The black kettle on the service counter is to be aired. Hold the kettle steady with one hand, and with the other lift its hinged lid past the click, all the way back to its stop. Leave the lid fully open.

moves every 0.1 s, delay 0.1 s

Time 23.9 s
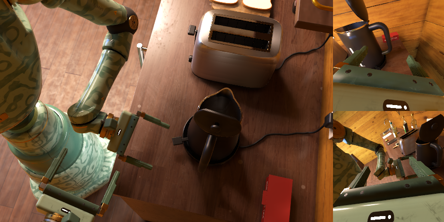C568 R456678297532519593590524464110e369662267 L490721314591523466460535416110e464700402

hold
hold
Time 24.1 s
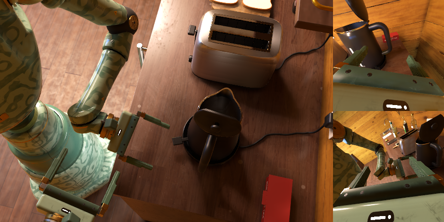C568 R456678297532519593590524464110e369662267 L490721314591523466460535416110e464700402

hold
hold
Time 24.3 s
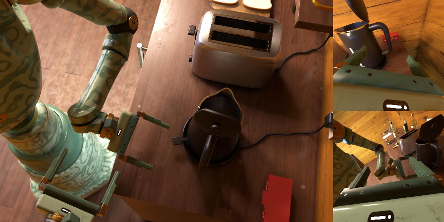C568 R456678297532519593590524464110e369662267 L490721314591523466460535416110e464700402

hold
hold
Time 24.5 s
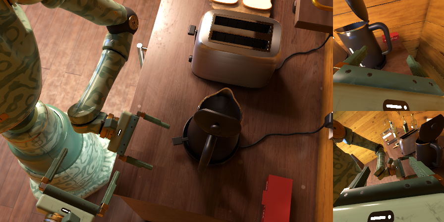C568 R456678297532519593590524464110e369662267 L490721314591523466460535416110e464700402

hold
hold
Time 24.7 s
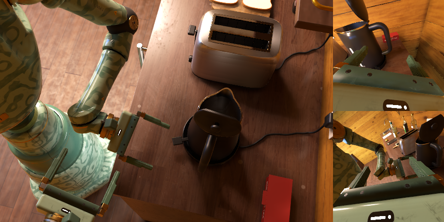C568 R456678297532519593590524464110e369662267 L490721314591523466460535416110e464700402

done
